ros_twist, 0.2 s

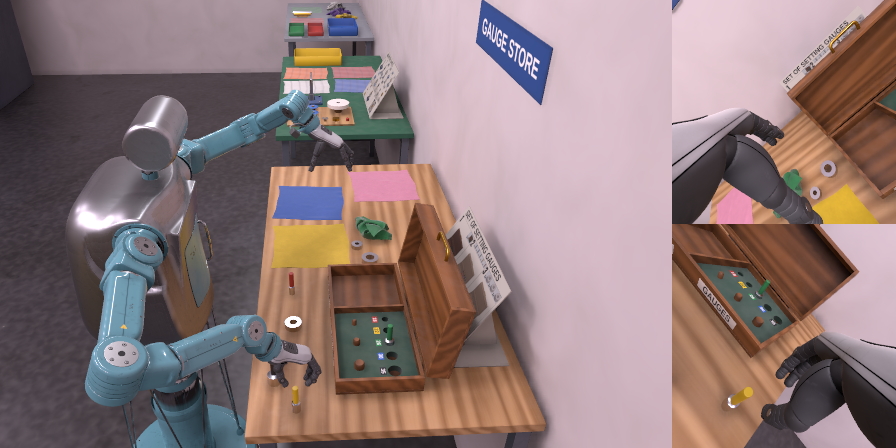R 389 -333 133, 0 0 -100, 98 20 0, 36, tips 15 21 124, 21 72 125, 4 72 125. L 507 276 383, 0 0 -100, -100 0 0, 96, tips 15 12 123, 21 -106 124, 4 -106 125. Base. Camera 416 -1245 1143, 6 84 -53, 100 -7 0

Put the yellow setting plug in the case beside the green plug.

right_twist: {linear: {x: -0.018, y: 0.071, z: -0.071}, angular: {x: 0.03, y: 0.04, z: 0.45}}
right_gripper: {position: 0.036}
right_thumb: {thumb_x: 0.000, thumb_y: 0.000, thumb_z: 0.000}
right_index: {index_x: 0.000, index_y: 0.000, index_z: 0.000}
right_middle: {middle_x: 0.000, middle_y: 0.000, middle_z: 0.000}
left_twist: {linear: {x: 0.000, y: 0.000, z: 0.000}, angular: {x: 0.00, y: 0.00, z: 0.00}}
left_gripper: {position: 0.096}
left_thumb: {thumb_x: 0.000, thumb_y: 0.000, thumb_z: 0.000}
left_index: {index_x: 0.000, index_y: 0.000, index_z: 0.000}
left_middle: {middle_x: 0.000, middle_y: 0.000, middle_z: 0.000}
cmd_vel: {linear: {x: 0.000, y: 0.000}, angular: {z: 0.00}}
